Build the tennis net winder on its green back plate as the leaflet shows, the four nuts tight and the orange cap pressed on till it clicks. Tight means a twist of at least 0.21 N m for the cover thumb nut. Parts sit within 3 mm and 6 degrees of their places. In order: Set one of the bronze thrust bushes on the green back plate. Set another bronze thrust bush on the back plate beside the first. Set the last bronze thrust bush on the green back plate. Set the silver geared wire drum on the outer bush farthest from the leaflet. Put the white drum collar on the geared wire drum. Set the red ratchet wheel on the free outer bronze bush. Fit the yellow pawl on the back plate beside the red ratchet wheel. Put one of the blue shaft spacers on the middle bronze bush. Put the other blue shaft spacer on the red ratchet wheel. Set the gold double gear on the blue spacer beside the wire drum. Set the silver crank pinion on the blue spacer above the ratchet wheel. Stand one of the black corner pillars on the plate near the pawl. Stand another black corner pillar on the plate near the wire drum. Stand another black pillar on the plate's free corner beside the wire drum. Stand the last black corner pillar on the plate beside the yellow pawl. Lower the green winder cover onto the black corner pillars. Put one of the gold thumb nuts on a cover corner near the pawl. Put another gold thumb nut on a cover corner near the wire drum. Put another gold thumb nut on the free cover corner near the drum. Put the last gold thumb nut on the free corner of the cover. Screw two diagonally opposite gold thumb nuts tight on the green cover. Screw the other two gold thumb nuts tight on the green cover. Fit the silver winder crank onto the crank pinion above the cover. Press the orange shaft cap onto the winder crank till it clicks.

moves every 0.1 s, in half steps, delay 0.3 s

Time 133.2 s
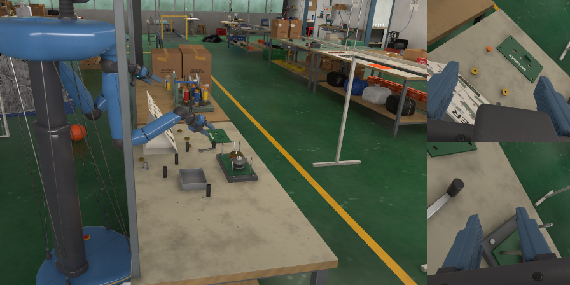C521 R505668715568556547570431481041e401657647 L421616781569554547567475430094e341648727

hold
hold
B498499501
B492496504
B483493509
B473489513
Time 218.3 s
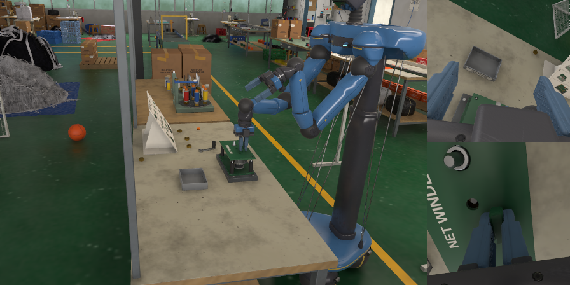C521 R547675669500600500598500520014e606624723 L549595639418554484465475590094e625638654

R501516502
R501510502
hold
hold
R502496499
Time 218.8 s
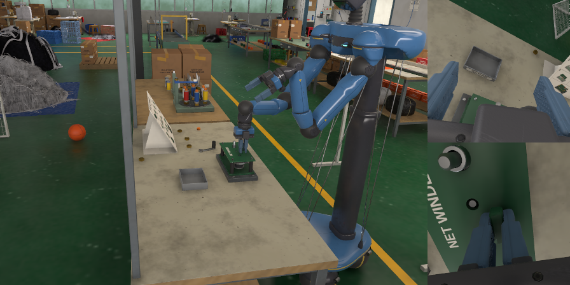C521 R547679669500600500598500520014e606624723 L549595639418554484465475590094e625638654

hold
R500500500500500500515
R501500502502500499506
L501500502
hold
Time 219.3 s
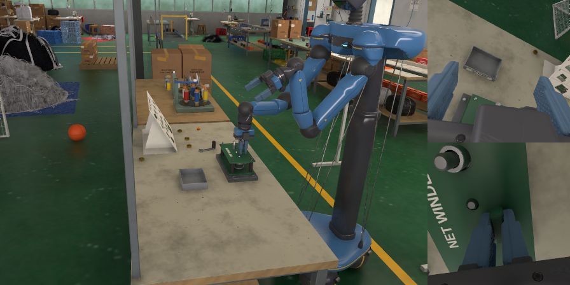C521 R547680669500600500598500520014e606624723 L549595639418554484465475590094e625638654

R500500500
hold
R500496500
R500480500
R498462504498500501500
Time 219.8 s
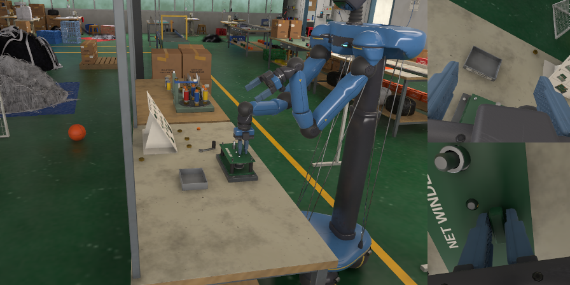C521 R547680669500600501598500520020e606623723 L549595640418554484465475590094e625638655

R480452521499502505500
R462450542501504509530
R446456561502504511500
R436466572501506513500
R434474580502506515500
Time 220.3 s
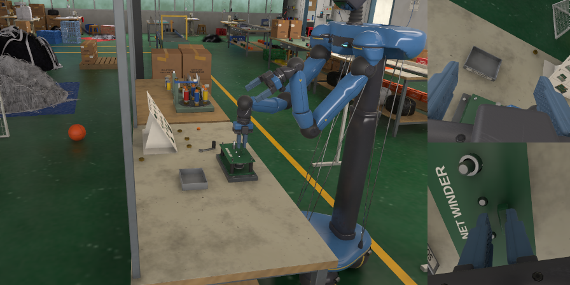C521 R544671672497600500598503519020e605624724 L549595640417554484466475590094e625638655

R436478583502506515500
R444482588505506516500
R451488593507506515500
R458492596506508513500
R465496601507508512500
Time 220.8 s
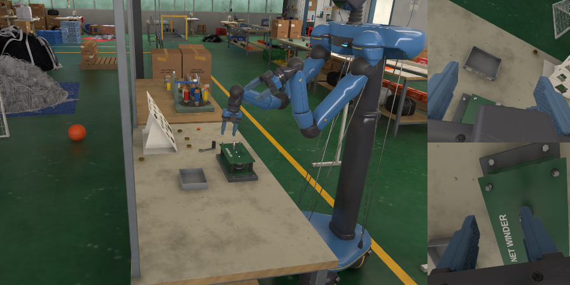C521 R526663694484599502598516514050e601626733 L549595640418554484466475590094e625638655

R472502604509508511500
R477506605510508508500
R485508605510506505500
R492512606512506504500
R499514606512508504500
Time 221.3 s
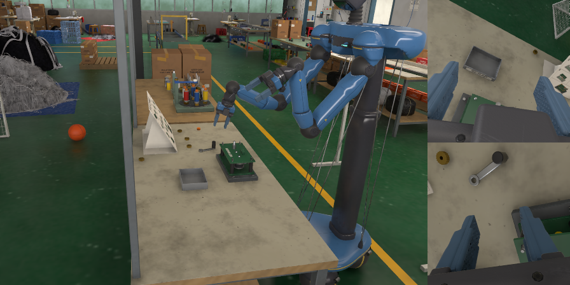C521 R517662722473596510596526509050e601632745 L549595640418554484466475590094e625638655

R505516605513508502500
R510518604513508502500
R514518604513508499500
R517518605512510497500
R521518604512510497500
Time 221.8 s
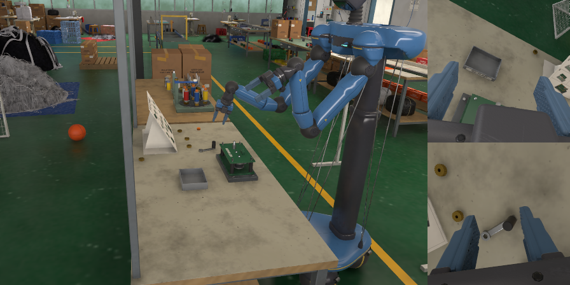C521 R516666751472593522596528505050e605638756 L549595640418554484466475590094e625638655

R527518603513508494500
R529518602512508493500
R533518600512510493500
R537516599514510492500
R541514599513510490500
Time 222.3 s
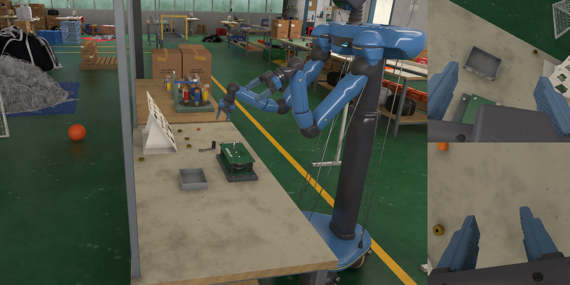C521 R522671780477591535597524500050e610643766 L549595640418554484466475590094e625638655

R543514598510510489500
R545514597509512488500
R547512596511512487500
R550510594511512487500
R552510593509510488500
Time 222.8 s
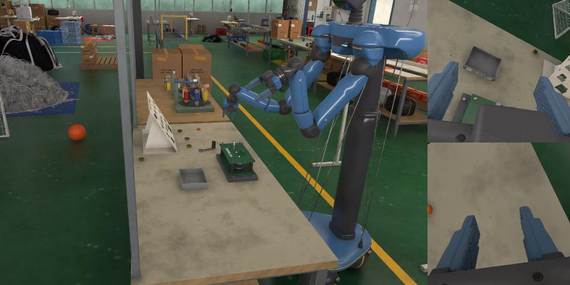C521 R533676808490588546599515493050e615647774 L549595640418554484466475590094e625638655

R548506583506510487500
R543504570505510490500
R532502553505508492500
R524502535503504493500
R512500516502502496500
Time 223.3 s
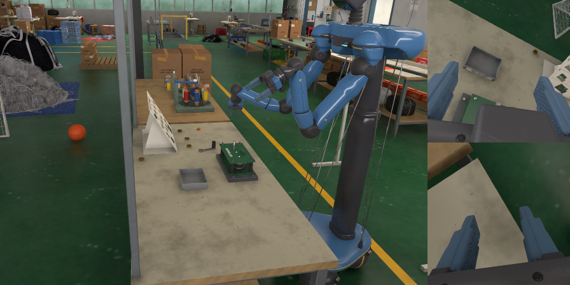C521 R547678833506585552598504483050e619648781 L549595640417554484466475590094e625638655

hold
R500498500
hold
hold
hold
hold
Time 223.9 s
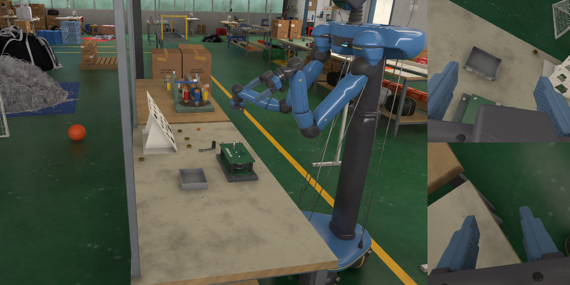C521 R551679839510584554598500480050e619648783 L549595640418554484465475590094e625638655

R497500499
hold
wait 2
B500499503
B501495510
B502490521
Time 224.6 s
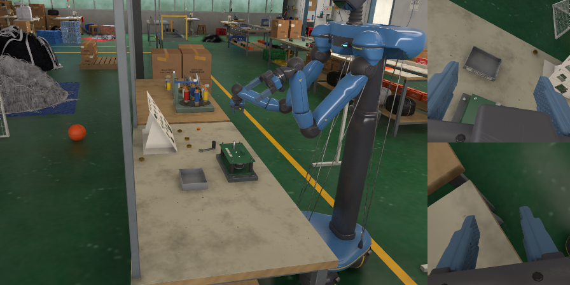C521 R551679839510584554598501480050e619647783 L549595640418554484465475590094e625638655

B503485533
B505480543
B506476551
B506473560
R500500500 B507470567
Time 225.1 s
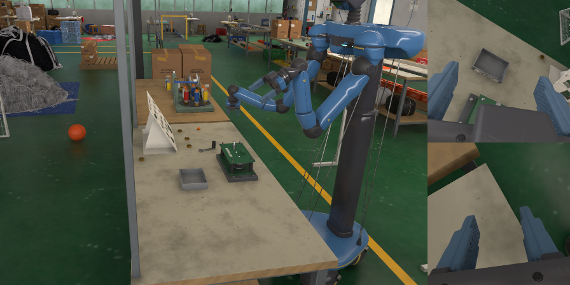C521 R540679832506584555599501488050e614647783 L554595633419554477458475587094e627638654

B509468571
B509467574
B509466577
B509465577
B509466574
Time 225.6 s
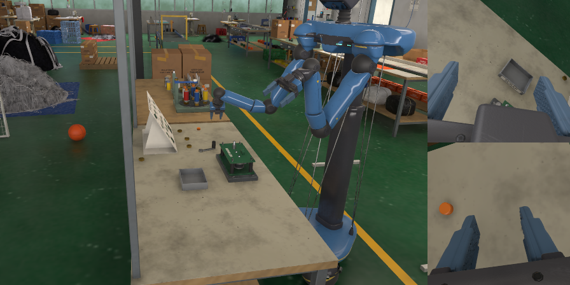C521 R509679807492584554599501513050e594647778 L572595618427554458438475574094e637638656

B508468570
B507470566
B506473560
B506477552
B505482542
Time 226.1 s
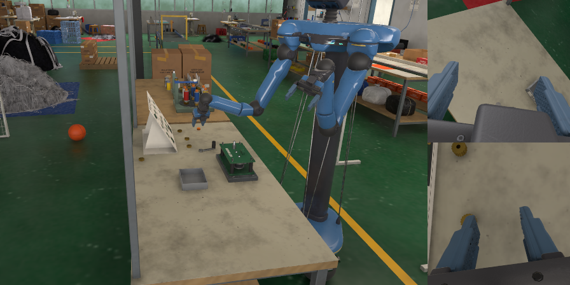C521 R483679770477584550591500541050e572647765 L596595606442554439420475554094e648638661

B503486531
B501491520
B500496509
hold
hold
